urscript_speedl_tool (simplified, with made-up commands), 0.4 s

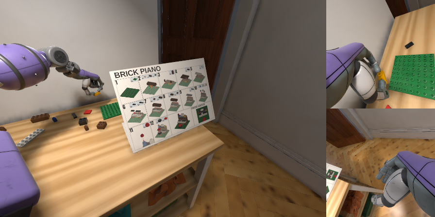R 475 127 42, -75 56 35, 64 48 59, 37, tips 15 21 124, 24 73 125, 6 72 125, -10 40 66. L -339 294 553, 0 100 0, -38 0 -93, 11, tips 17 -29 107, 18 -64 108, 6 -44 63, -10 -42 56. Base. Head 35 35. Camera 398, 0 57 82, 100 0 0

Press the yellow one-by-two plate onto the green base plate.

right: speedl(in_tool([0.000, 0.000, 0.000, 0.00, 0.00, 0.00]), a=5)
right: rq_move(157)
right: set_thumb([0.000, 0.000, 0.000])
right: set_index([0.000, 0.000, 0.000])
right: set_middle([0.000, 0.000, 0.000])
right: set_ring([0.000, 0.000, 0.000])
left: speedl(in_tool([0.013, -0.007, 0.013, 0.00, 0.00, 0.12]), a=5)
left: rq_move(255)
left: set_thumb([0.002, -0.001, -0.004])
left: set_index([0.000, -0.002, 0.001])
left: set_middle([0.000, -0.002, -0.003])
left: set_ring([0.000, 0.000, 0.000])
set_base([0.001, -0.001, 0.003])
set_head([0.00, 0.00])
